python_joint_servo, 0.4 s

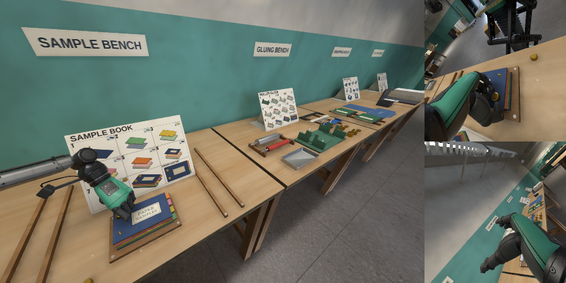R joints 45 78 66 144 81 -104 123, 202 -319 1459, 90 44 8, 41 -89 20, 96, tips 15 -12 123, 21 106 124, 4 106 125, -13 107 122, -28 104 102. L joints 91 58 -103 84 126 -80 -108, 445 264 865, 2 -1 -100, 56 83 0, 15, tips 17 -26 106, 17 -68 107, 7 -43 74, -10 -40 66, -21 -39 60. Torso joints 261. Base. Camera 140 -9 1336, 85 -9 -53, -10 -100 1
right.servo_j([0.791, 1.360, 1.145, 2.506, 1.419, -1.813, 2.144])
right.gripper.move(0.096)
right.move_thumb(0.015, -0.012, 0.123)
right.move_index(0.021, 0.106, 0.124)
right.move_middle(0.004, 0.106, 0.125)
right.move_ring(-0.013, 0.107, 0.122)
right.move_little(-0.028, 0.104, 0.102)
left.servo_j([1.597, 1.011, -1.801, 1.459, 2.207, -1.402, -1.878])
left.gripper.move(0.015)
left.move_thumb(0.017, -0.026, 0.106)
left.move_index(0.017, -0.068, 0.107)
left.move_middle(0.007, -0.043, 0.074)
left.move_ring(-0.010, -0.040, 0.066)
left.move_little(-0.021, -0.039, 0.060)
torso.move(0.261)
base.move(0.000, 0.000, 0.000)

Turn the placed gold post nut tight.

left.gripper.move(0.007)
left.move_thumb(0.017, -0.031, 0.106)
left.move_index(0.017, -0.062, 0.107)
left.move_middle(0.007, -0.043, 0.073)
left.move_little(-0.021, -0.039, 0.059)
